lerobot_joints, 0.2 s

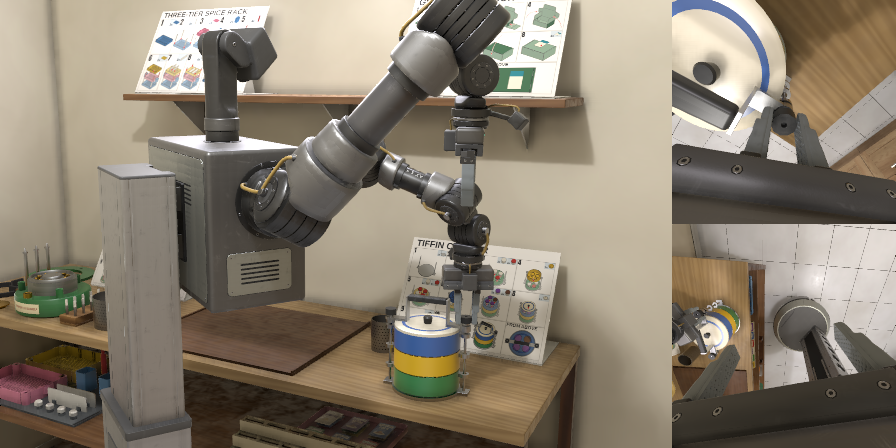R joints 151 35 -121 118 -75 46 -154, 414 -264 514, 0 1 -100, -64 -77 0, 110. L joints 97 -17 -132 48 -58 33 -138, 612 -26 183, 0 0 -100, 85 -52 0, 26. Torso joints 812. Camera -431 -1314 715, 47 86 -19, 88 -48 0
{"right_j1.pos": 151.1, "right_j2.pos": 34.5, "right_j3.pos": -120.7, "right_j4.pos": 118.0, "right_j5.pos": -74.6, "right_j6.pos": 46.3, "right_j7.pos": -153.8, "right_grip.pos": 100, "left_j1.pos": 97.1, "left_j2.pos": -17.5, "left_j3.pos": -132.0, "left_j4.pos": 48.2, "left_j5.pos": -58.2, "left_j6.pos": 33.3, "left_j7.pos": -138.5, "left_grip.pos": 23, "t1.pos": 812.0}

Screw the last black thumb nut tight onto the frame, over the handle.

{"right_j1.pos": 151.2, "right_j2.pos": 34.4, "right_j3.pos": -120.8, "right_j4.pos": 117.7, "right_j5.pos": -74.8, "right_j6.pos": 46.5, "right_j7.pos": -154.1, "right_grip.pos": 100, "left_j1.pos": 99.9, "left_j2.pos": -18.4, "left_j3.pos": -139.3, "left_j4.pos": 52.0, "left_j5.pos": -49.1, "left_j6.pos": 37.8, "left_j7.pos": -160.2, "left_grip.pos": 0, "t1.pos": 811.2}
